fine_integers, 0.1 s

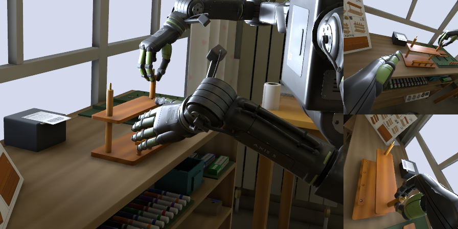R 423 -266 172, 4 3 -100, 82 57 5, 7, tips 15 36 123, 24 58 125, 6 60 125, -10 41 57, -22 41 51. L 335 201 158, -34 -75 -57, -93 37 7, 28, tips 56 -104 74, 26 -141 100, 4 -153 102, -18 -145 97, -40 -123 85. Base. Camera 372 1246 469, 0 -97 -26, -100 -1 6
42255,-26644,17160,14465,27624,660,741,1506,3640,12318,2425,5790,12514,622,5972,12540,-969,4093,5695,-2175,4138,5145,33517,20112,15842,12890,-18340,5924,2815,5554,-10392,7441,2636,-14116,9999,415,-15299,10220,-1777,-14541,9727,-3996,-12319,8479,0,0,0

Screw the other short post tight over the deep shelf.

42099,-26593,17083,19109,24557,581,0,1653,4376,12070,2295,5239,12341,587,5379,12269,-976,4152,5600,-2132,4093,5175,33497,20093,15848,12890,-18335,5927,2774,5566,-10376,7502,2663,-14371,9619,421,-15249,10269,-1771,-14534,9736,-4005,-12359,8397,-8,2,-1
